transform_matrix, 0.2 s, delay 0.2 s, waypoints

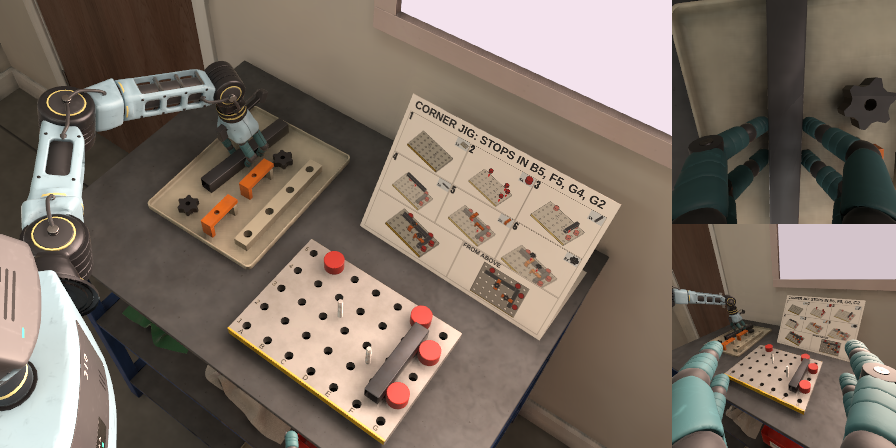R 439 -128 321, 31 94 -15, 95 -32 -2, 112, tips 19 -66 131, 19 66 131, -19 66 131, -19 -66 131. L 359 662 27, 11 9 -99, 63 -78 0, 29, tips 18 24 131, 19 -21 131, -19 -21 131, -19 23 131. Base. Camera 382 -401 1192, 10 58 -81, 99 -16 0
right matrix: 0.066 0.948 0.312 0.439 0.133 -0.318 0.939 -0.128 0.989 -0.021 -0.147 0.321; gripper: 0.112; thumb: 0.019 -0.066 0.131; index: 0.019 0.066 0.131; middle: -0.019 0.066 0.131; ring: -0.019 -0.066 0.131
left matrix: 0.769 0.630 0.108 0.359 0.625 -0.776 0.086 0.662 0.138 0.001 -0.990 0.027; gripper: 0.029; thumb: 0.018 0.024 0.131; index: 0.019 -0.021 0.131; middle: -0.019 -0.021 0.131; ring: -0.019 0.023 0.131
base: 0.000 0.000 0.000

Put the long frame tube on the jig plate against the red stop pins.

right matrix: 0.065 0.948 0.312 0.440 0.132 -0.318 0.939 -0.129 0.989 -0.020 -0.146 0.321
left matrix: 0.769 0.631 0.108 0.359 0.625 -0.776 0.086 0.662 0.138 0.001 -0.990 0.031; gripper: 0.009; thumb: 0.018 -0.009 0.116; index: 0.019 0.022 0.103; middle: -0.019 0.022 0.103; ring: -0.019 -0.021 0.104
